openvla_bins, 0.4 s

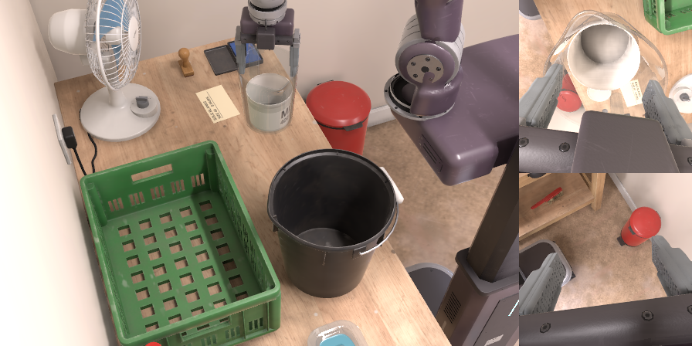R 601 -481 1411, -57 35 74, 4 -89 45, 94. L 16 -208 1226, 1 63 77, -100 -6 7, 89. Camera 1182, -2 -63 -77

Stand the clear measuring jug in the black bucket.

129 128 128 128 128 128 255 161 160 72 129 132 133 254
